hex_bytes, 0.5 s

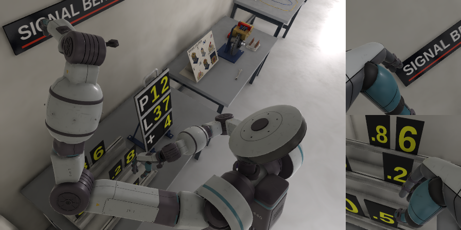R -40 1310 644, -24 91 -35, -83 0 55, 27, tips 21 34 153, 30 81 154, 5 82 155. L -305 549 703, -34 87 36, 59 49 -64, 119, tips 21 14 152, 30 -130 154, 6 -130 154. Camera 1511, 9 77 63, 99 -11 0

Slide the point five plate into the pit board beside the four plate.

9057EB896800800800C71800800800800800800800800800800800800800800800000800800800800800800800800800
